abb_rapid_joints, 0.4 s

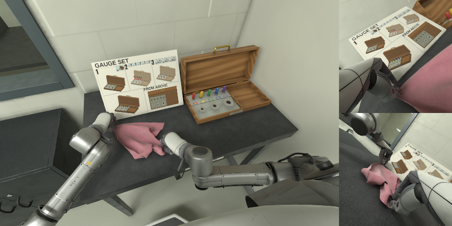R joints 10 45 -67 122 -31 -53 74, 456 -109 19, 35 14 -93, 86 34 38, 0, tips 17 41 133, 17 62 136, 7 47 81, -11 44 72. L joints 17 24 -41 100 -1 -43 36, 651 99 20, 35 -15 -92, -86 35 -38, 0, tips 17 -40 134, 17 -61 136, 7 -47 80, -11 -44 71. Torso joints 836. Base. Head -18 50. Camera 125 -24 670, 61 -20 -77, -31 -95 0
T_ROB_R: MoveAbsJ [10.2,45.5,-67.4,122.5,-31.2,-52.8,74.4], vmax, fine, tool0;
T_ROB_R: g_MoveTo 0.0;
T_ROB_R: Set_thumb [17.1,41.4,133.3];
T_ROB_R: Set_index [17.2,62.0,135.7];
T_ROB_R: Set_middle [6.8,47.3,80.6];
T_ROB_R: Set_ring [-10.8,43.6,71.5];
T_ROB_L: MoveAbsJ [17.3,24.3,-40.6,99.5,-0.9,-42.6,36.5], vmax, fine, tool0;
T_ROB_L: g_MoveTo 0.0;
T_ROB_L: Set_thumb [16.8,-39.9,134.3];
T_ROB_L: Set_index [17.1,-61.4,135.9];
T_ROB_L: Set_middle [7.2,-46.9,80.3];
T_ROB_L: Set_ring [-10.7,-43.6,71.0];
Set_torso [836.0];
Set_base [0.0,0.0,0.0];
Set_head [-17.9,50.1];

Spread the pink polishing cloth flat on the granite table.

T_ROB_R: MoveAbsJ [4.6,49.2,-67.2,125.5,-35.9,-51.4,76.2], vmax, fine, tool0;
T_ROB_R: g_MoveTo 14.1;
T_ROB_R: Set_thumb [14.1,24.4,137.3];
T_ROB_R: Set_index [17.2,62.2,135.0];
T_ROB_R: Set_ring [-10.7,43.7,71.5];
T_ROB_L: MoveAbsJ [17.4,24.5,-40.5,98.9,-0.6,-42.2,36.3], vmax, fine, tool0;
T_ROB_L: g_MoveTo 7.2;
T_ROB_L: Set_thumb [15.0,-31.5,136.2];
T_ROB_L: Set_index [16.8,-61.3,135.8];
T_ROB_L: Set_middle [7.1,-47.0,80.0];
T_ROB_L: Set_ring [-10.6,-43.6,71.1];
Set_base [-0.2,0.2,0.0];
